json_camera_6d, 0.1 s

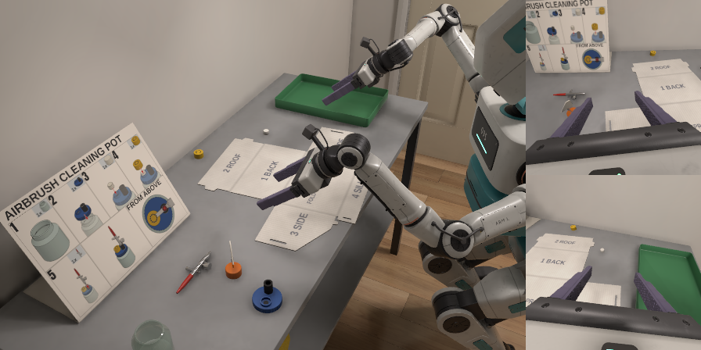R 227 -266 1635, -70 39 60, 38 -51 77, 100. L 22 37 1236, -67 34 66, 38 -61 70, 100. Base. Camera 919, -4 -80 -59
{"right": {"position": [0.227, -0.266, 1.635], "rotation": [-0.608, -0.766, -0.208, 0.380, -0.511, 0.771], "gripper": 0.100}, "left": {"position": [0.022, 0.037, 1.236], "rotation": [-0.640, -0.715, -0.280, 0.376, -0.610, 0.698], "gripper": 0.100}, "base": [0.000, 0.000, 0.000]}

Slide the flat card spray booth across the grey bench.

{"right": {"position": [0.227, -0.262, 1.638], "rotation": [-0.609, -0.766, -0.207, 0.380, -0.511, 0.771], "gripper": 0.099}, "left": {"position": [0.022, 0.042, 1.239], "rotation": [-0.641, -0.715, -0.280, 0.375, -0.610, 0.698], "gripper": 0.100}, "base": [0.000, 0.000, 0.000]}
